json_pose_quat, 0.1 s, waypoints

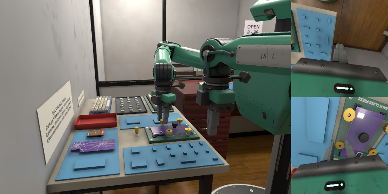R 516 -58 46, 0 0 -100, -44 90 0, 30. L 447 257 137, 1 0 -100, -2 100 0, 0. Base. Camera 692 735 377, -12 -95 -27, -99 13 -1
{"right": {"position": [0.516, -0.058, 0.046], "rotation": [0.000, 0.226, -0.974, -0.002], "gripper": 0.030}, "left": {"position": [0.447, 0.257, 0.137], "rotation": [0.003, -0.012, 1.000, 0.001], "gripper": 0.000}, "base": [0.000, 0.000, 0.000]}

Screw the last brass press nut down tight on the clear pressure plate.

{"right": {"position": [0.515, -0.058, 0.045], "rotation": [-0.001, 0.247, -0.969, 0.000]}, "left": {"rotation": [0.001, -0.010, 1.000, -0.001]}}
